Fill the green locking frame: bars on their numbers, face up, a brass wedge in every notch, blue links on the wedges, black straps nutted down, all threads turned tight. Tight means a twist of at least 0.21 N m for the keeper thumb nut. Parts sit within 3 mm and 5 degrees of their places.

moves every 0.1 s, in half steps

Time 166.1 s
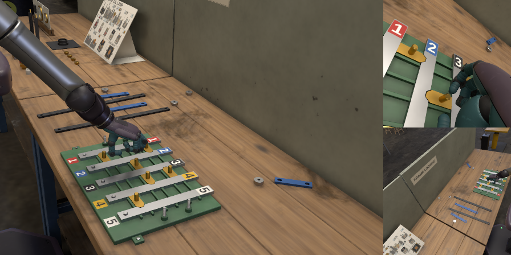C527 R464662519506600500594495534020t517523606i517572608m506543574r490540566l479539560e382544486

R458498647499428503500
R460498646499428503500
R460498646499428503500e562484555
R460500646499430503500
R458500647499430503500
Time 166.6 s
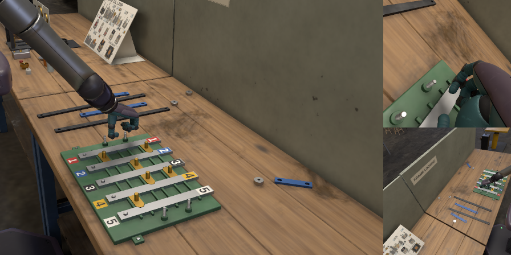C527 R456662549503600501565497576020t517523606i517572608m506543574r490540566l479539560e393542495

R460498646499430503500
R460498646499428503500
R460498646499428503500
R458498647498428501500
R458498647500430500500
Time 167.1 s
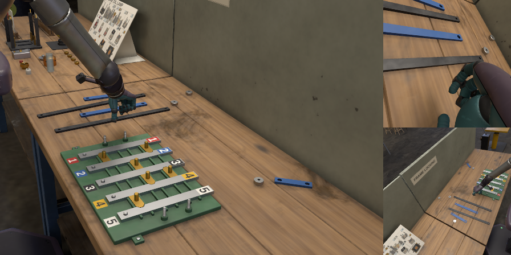C527 R448662580501600501519499598020t517523606i517572608m506543574r490540566l479539560e408541513

R457498646500430500500
R458498644500430500500
R459498642498430501500e550514627
R462500635498434501500e541516628
R466504616498444501500
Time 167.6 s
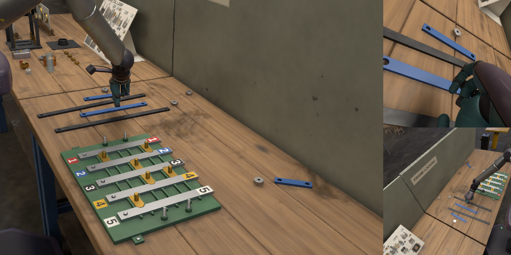C527 R441662607500600501474499597020t517523606i517572608m506543574r490540566l479539560e420543537

R472508592500456500500
R482514560500470500500
R489516534
R494512513500492500500
hold
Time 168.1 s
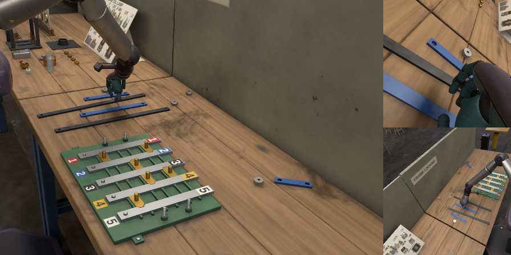C527 R437664623500600500449500586020t517523606i517572608m506543574r490540566l479539560e424548549

hold
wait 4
R501498497
hold
hold
hold
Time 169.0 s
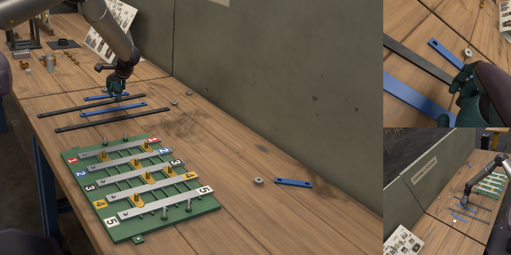C527 R437665623500600500449500586020t517523606i517572608m506543574r490540566l479539560e424548550

hold
R497516499
R497532499501500497500
R496554501
R497560499
R497556499
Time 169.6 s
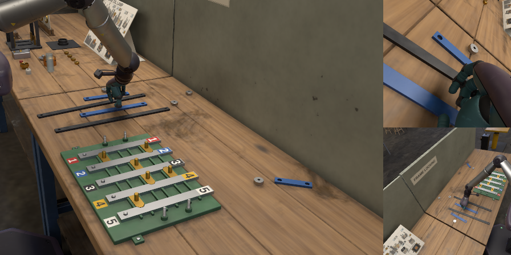C527 R437672623501600500449500586020t517523606i517572608m506543574r490540566l479539560e427553550

R497542499
R499524498
hold
hold
Rt501505500i501496501
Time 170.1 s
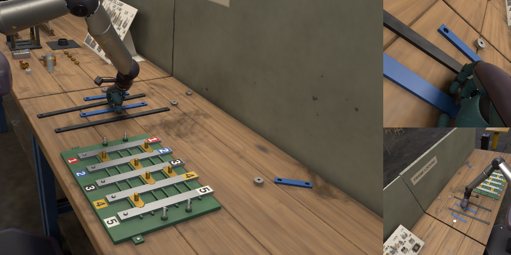C527 R437677623501600500449500586020t517523606i517571607m506543574r490540566l479539560e428558551

hold
Ri500496501
Ri500496501
Ri500496501
Rt499497500i500496501
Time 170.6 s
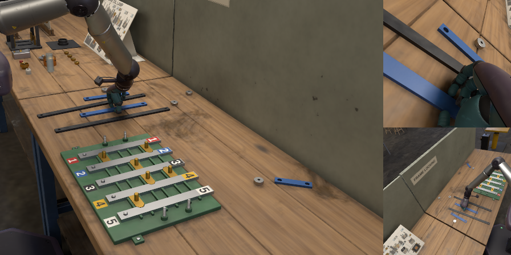C527 R437677623501600500449500586013t517527606i518565607m506543574r490540566l479539560e428558551

Ri500496501
Ri500496501
Ri500496501
Rt500503500i500498500
Rt501511497i501492496m500500498r500500498l500500498
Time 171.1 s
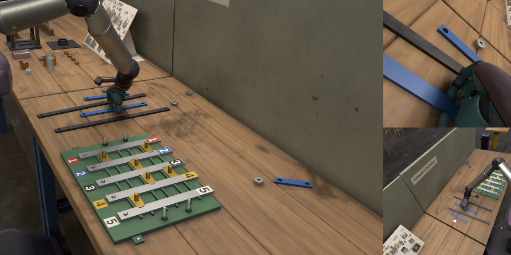C527 R437677624501600500449500586012t516525606i518562607m506543574r490540566l479539560e428558551

Rt502517494i503487492m500500497r500500497l501500497
Rt502517493i503485491m500500497
Rt502518493i503482491m500500497r500500497l501501497
Rm500500497r500500497
Rt501517492m500500497l500500498
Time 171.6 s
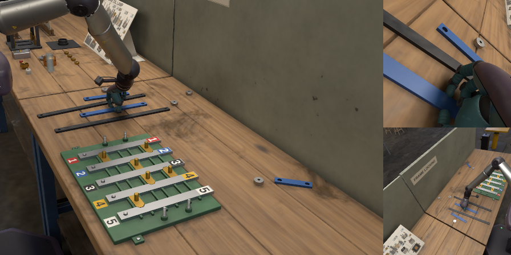C527 R437677623501600500449500586010t518528607i521563608m506543569r490540561l479540555e428558551

Rm500500497r500500497l500500498
hold
Rm500500497r500501497l500501498
R495502496
R495496496
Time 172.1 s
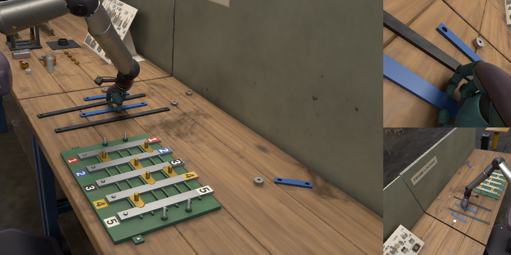C527 R437677623501600500450500586009t518529607i521563608m506543565r490541558l479541553e428558551

R495480489500502500500i500482489m500501498r499501498l500501498
R501460476500508500500
R507434452500516500500i500481488
R514416424500526500500t503516491i501481488m500501499r500502499
R520416399500536500500
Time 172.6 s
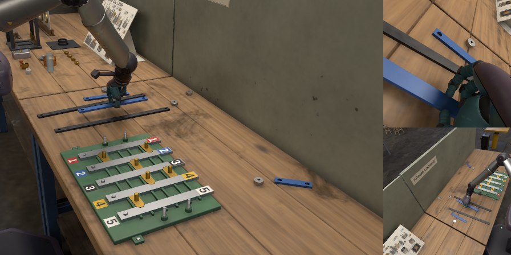C527 R438668617501600500456500590010t517529607i520563609m506544563r490542556l478541551e424550544

R522432380500542500500
R524458372500546500500
R526480368500548500500
R526492368500548500500
R525496367500548500500e449488411
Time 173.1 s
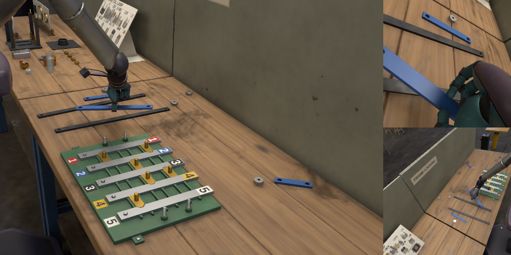C527 R443660588501600500491500600010t519529608i518563609m506545563r490543556l478541551e413540522

R525496367500548500500e447488420
R525496367500548500500
R525498367500548500500
R525498367500548500500
R525498367500548500500
